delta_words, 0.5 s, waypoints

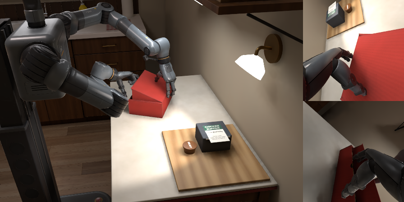R -123 676 1333, 48 88 -5, 54 -25 80, 96, tips 17 -13 122, 29 106 123, 6 108 124, -13 40 67. L 44 667 1330, -17 92 35, -55 -39 74, 96, tips 21 12 122, 29 -105 123, 6 -107 125, -13 -40 66. Base. Camera 770, -1 49 87, 100 3 0

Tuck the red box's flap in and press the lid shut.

R left 10 down 1 away 4 tipaway 1 ccw 7 tipleft 2t500500500i499500500m500502500r500500500 L left 4 down 13 away 6 tipnear 7 cw 1 tipright 5 close 10t495495501i499513503m500500500r500500500 B500500500
